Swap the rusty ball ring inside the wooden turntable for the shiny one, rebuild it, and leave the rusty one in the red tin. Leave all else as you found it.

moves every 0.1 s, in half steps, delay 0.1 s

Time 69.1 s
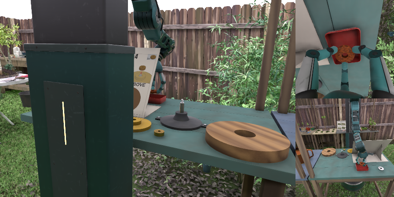C513 R507545499500600500589500546046t500470652i527516652m472516652e498465450

R500544500m522485489
R499534502m522485489
R500524500m522485489
R500512500m522485489
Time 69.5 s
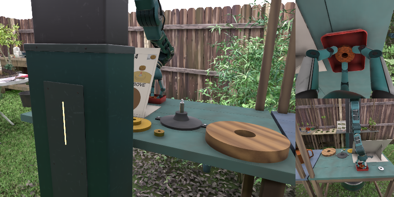C513 R507554499500600500588500547046t500470652i527516652m472516652e500462455

R500504500m522485489
Rm522485489
Rm522485489
Rt500515494i482490492m519487491
Rt500506498i492496497m508494497
R500498500t500499500i501500500m500500501
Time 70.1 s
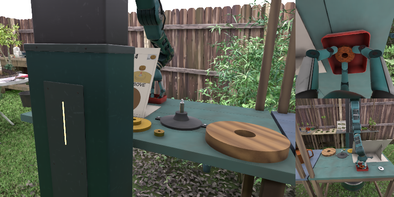C513 R507555499500600500588500547047t500469652i527516652m472516652e501461457

Rt500499500m499500500
R500494500t500498500i502501500m499501500
R500476500t500498500i502501500m498501499
R499454502t500495500i504502500m497502500
